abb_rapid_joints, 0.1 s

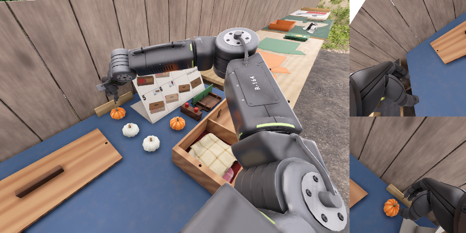R joints 114 43 -114 97 66 -50 61, 631 -168 161, 17 2 -98, 98 12 18, 27, tips 13 20 104, 18 59 105, 3 59 105, -11 59 102, -23 61 92. L joints 87 127 -65 138 86 -73 38, 282 458 192, 0 0 -100, -92 -40 0, 44, tips 13 -11 105, 17 -67 105, 3 -68 105, -11 -68 102, -24 -70 92. Torso joints 612. Base. Head -40 43. Camera 115 -53 487, 56 -47 -68, -64 -76 0
T_ROB_R: MoveAbsJ [113.7,42.8,-114.3,97.5,65.8,-49.7,60.7], vmax, fine, tool0;
T_ROB_R: g_MoveTo 26.7;
T_ROB_R: Set_thumb [12.8,19.6,104.3];
T_ROB_R: Set_index [17.8,58.8,105.2];
T_ROB_R: Set_middle [3.5,58.9,105.1];
T_ROB_R: Set_ring [-10.8,58.9,101.9];
T_ROB_R: Set_little [-23.3,61.0,91.8];
T_ROB_L: MoveAbsJ [86.8,127.1,-65.0,138.3,86.1,-73.4,37.7], vmax, fine, tool0;
T_ROB_L: g_MoveTo 44.3;
T_ROB_L: Set_thumb [12.7,-10.8,104.5];
T_ROB_L: Set_index [17.5,-67.4,105.4];
T_ROB_L: Set_middle [3.0,-68.1,105.2];
T_ROB_L: Set_ring [-10.7,-68.0,102.0];
T_ROB_L: Set_little [-23.6,-69.9,92.1];
Set_torso [611.7];
Set_base [0.0,0.0,0.0];
Set_head [-40.2,42.9];

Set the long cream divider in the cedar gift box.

T_ROB_R: MoveAbsJ [112.2,40.9,-113.9,93.1,67.0,-48.3,58.4], vmax, fine, tool0;
T_ROB_R: Set_thumb [12.9,19.4,104.3];
T_ROB_R: Set_index [18.0,58.2,105.2];
T_ROB_R: Set_middle [3.4,59.7,105.1];
T_ROB_R: Set_ring [-10.8,58.9,102.0];
T_ROB_R: Set_little [-23.3,60.8,91.8];
T_ROB_L: g_MoveTo 44.6;
T_ROB_L: Set_thumb [12.8,-10.6,104.5];
T_ROB_L: Set_index [17.4,-67.2,105.4];
T_ROB_L: Set_middle [3.0,-67.8,105.2];
T_ROB_L: Set_ring [-10.7,-68.1,102.0];
T_ROB_L: Set_little [-23.5,-69.9,92.1];
Set_base [-0.1,-0.1,0.0];
